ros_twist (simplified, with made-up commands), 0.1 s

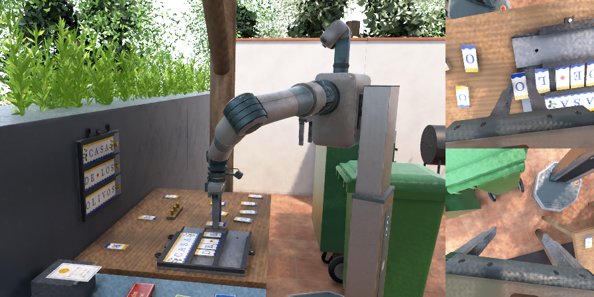R 345 -414 1036, 0 0 -100, 0 100 0, 128. L 342 482 840, 0 0 -100, -43 90 0, 37. Base. Camera -401 1556 1367, 55 -82 -18, -83 -56 1

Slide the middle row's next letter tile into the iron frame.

right_twist: {linear: {x: 0.000, y: 0.000, z: 0.000}, angular: {x: 0.00, y: 0.00, z: 0.00}}
right_gripper: {position: 0.128}
left_twist: {linear: {x: -0.014, y: 0.030, z: -0.039}, angular: {x: 0.00, y: 0.00, z: 0.00}}
left_gripper: {position: 0.000}
cmd_vel: {linear: {x: 0.000, y: 0.000}, angular: {z: 0.00}}
